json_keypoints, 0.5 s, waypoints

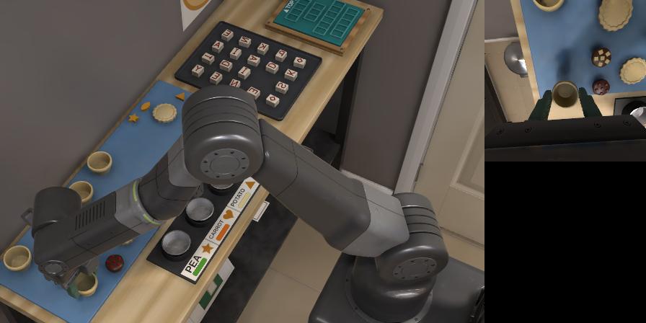R 570 269 68, 0 0 -100, -1 -100 0, 47. Base. Camera 13 663 1226, 29 -54 -79, -88 -48 0
{"arm": {"points": [569.5, 269.6, 187.9, 570.1, 303.0, 67.8, 569.5, 235.8, 67.9]}, "base": [0.0, 0.0, 0.000]}

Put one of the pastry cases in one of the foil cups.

{"arm": {"points": [497.4, 139.0, 200.9, 498.0, 171.9, 80.9, 497.4, 105.9, 80.9]}}
